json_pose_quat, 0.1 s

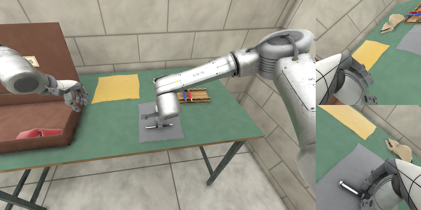R 557 -69 839, -6 0 -100, 100 0 -6, 20, tips 16 32 134, 26 68 136, 7 69 136, -11 43 71. L 586 257 974, 0 0 -100, -95 32 0, 25, tips 15 -30 135, 25 -71 135, 7 -71 135, -11 -72 131. Base. Camera 135 -9 1373, 72 -9 -69, -12 -99 0
{"right": {"position": [0.557, -0.069, 0.839], "rotation": [0.020, -0.709, -0.705, 0.020], "gripper": 0.020, "thumb": [0.016, 0.032, 0.134], "index": [0.026, 0.068, 0.136], "middle": [0.007, 0.069, 0.136], "ring": [-0.011, 0.043, 0.071]}, "left": {"position": [0.586, 0.257, 0.974], "rotation": [0.000, 0.581, -0.814, 0.001], "gripper": 0.025, "thumb": [0.015, -0.030, 0.135], "index": [0.025, -0.071, 0.135], "middle": [0.007, -0.071, 0.135], "ring": [-0.011, -0.072, 0.131]}, "base": [0.000, 0.000, 0.000]}

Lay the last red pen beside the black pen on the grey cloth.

{"right": {"position": [0.557, -0.069, 0.842]}, "left": {"position": [0.586, 0.257, 0.975], "index": [0.025, -0.070, 0.135], "middle": [0.006, -0.071, 0.135]}}
